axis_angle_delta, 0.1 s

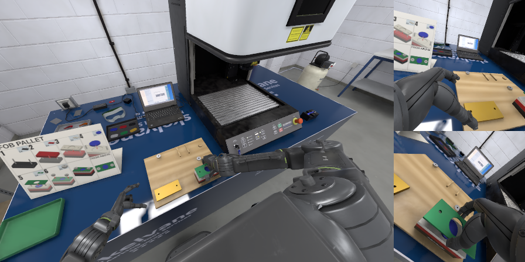R 389 -229 91, 0 0 -100, 100 1 0, 53, tips 12 7 105, 20 73 105, 5 72 105, -9 35 47, -18 35 43. L 389 102 127, 11 -78 -61, -99 -14 0, 81, tips 13 11 103, 20 -89 104, 5 -89 105, -9 -34 56, -18 -32 50. Base. Head -26 47. Camera 124 -35 722, 61 -30 -73, -44 -90 0

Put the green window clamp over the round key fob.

right position: 0.0 0.0 -0.7; rotation: 0.23 -0.06 0.97 0.2; gripper: 3.8; thumb: 0.1 1.8 -0.2; index: 0.0 -0.9 -0.1; middle: 0.0 -1.0 -0.1; ring: 0.0 0.0 0.0; little: 0.0 0.0 0.0
left position: 0.0 0.0 0.0; thumb: 0.0 0.0 0.0; ring: 0.0 0.0 0.0; little: 0.1 0.0 0.1
base: 0.0 0.0 0.0
